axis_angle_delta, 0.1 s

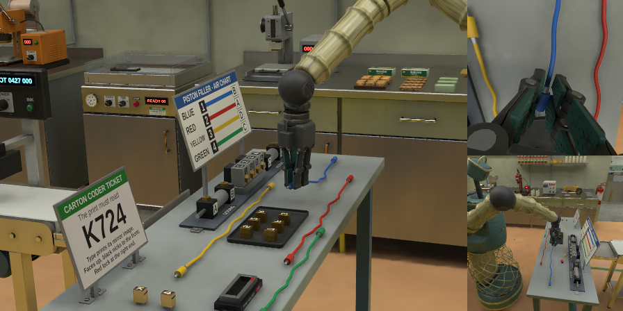R 686 23 62, 1 -1 -100, -97 24 -1, 13. Camera -44 1609 617, 48 -84 -27, -87 -49 -3

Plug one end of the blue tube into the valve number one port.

position: 0.6 -0.4 0.1; rotation: 0.00 0.00 -1.00 8.7; gripper: 0.0
